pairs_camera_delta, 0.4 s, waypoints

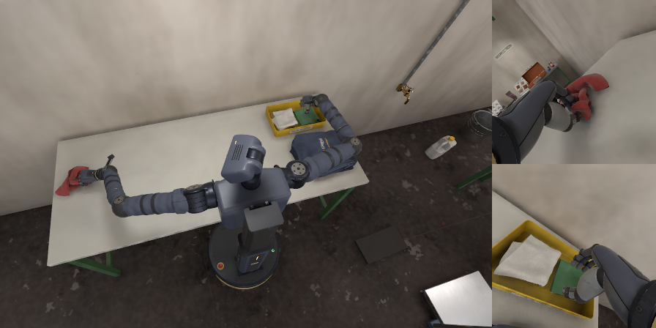R 364 -343 1599, -5 46 89, -21 -87 44, 46, tips 15 16 124, 21 77 125, 4 77 125, -13 77 122, -28 80 109. L -888 89 1446, -45 44 78, 89 25 38, 6, tips 16 -39 122, 21 -60 125, 4 -60 124, -12 -56 122, -28 -58 109. Base. Camera 2170, 5 -50 -87

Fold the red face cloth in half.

R: position x=+0 y=+0 z=+0 grip=-1 thumb thumb_x=+0 thumb_y=+0 thumb_z=+0 index index_x=+0 index_y=+0 index_z=+0 ring ring_x=+0 ring_y=-1 ring_z=+0 little little_x=+0 little_y=+0 little_z=+0 | L: position x=+2 y=-7 z=-10 rotation rx=+0.0 ry=+1.2 rz=-0.7 grip=-6 thumb thumb_x=+1 thumb_y=-10 thumb_z=-3 index index_x=+0 index_y=+8 index_z=-3 middle middle_x=+0 middle_y=+3 middle_z=-1 ring ring_x=+0 ring_y=+1 ring_z=+0 little little_x=+1 little_y=+0 little_z=+0 | base forward=+0 left=+0 turn_left=+0.0
